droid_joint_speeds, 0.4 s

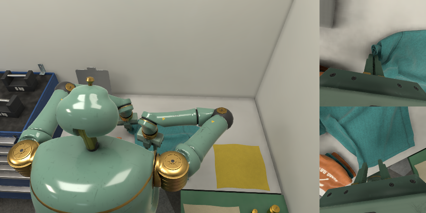R joints 92 40 -99 137 -133 103 -98, 311 -133 140, 0 -1 -100, -27 -96 1, 31. L joints 102 1 -131 80 -98 59 -109, 499 20 35, 10 1 -100, 18 -98 1, 3. Torso joints 328. Base. Camera -319 -249 1131, 67 8 -74, 10 -99 -1

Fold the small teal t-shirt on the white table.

[0.01, -0.07, 0.00, -0.05, 0.01, -0.01, -0.05, 0.72, 0.02, 0.06, -0.02, 0.06, -0.02, 0.00, 0.06, 0.98, 0.000, -0.003, 0.002, -0.057]
